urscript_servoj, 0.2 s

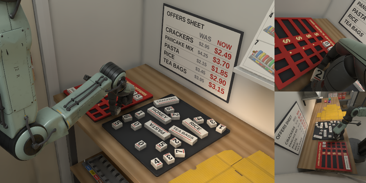R joints -30 -9 112 17 -68 -14, 403 280 58, -10 10 -99, 70 71 0, 17, tips 19 31 149, 20 81 151, 8 53 86, -13 49 76. Torso joints 788. Camera 100 -685 775, 32 78 -53, 93 -36 2
servoj([-0.5220, -0.1588, 1.9485, 0.2922, -1.1932, -0.2483])
rq_move(218)
set_thumb([0.019, 0.031, 0.149])
set_index([0.020, 0.081, 0.151])
set_middle([0.008, 0.053, 0.086])
set_ring([-0.013, 0.049, 0.076])
set_torso([0.788])

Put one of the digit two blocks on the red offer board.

servoj([-0.6816, -0.1195, 1.9105, 0.0999, -1.1281, 0.0730])
rq_move(251)
set_thumb([0.019, 0.034, 0.148])
set_index([0.020, 0.077, 0.149])
set_ring([-0.014, 0.049, 0.076])
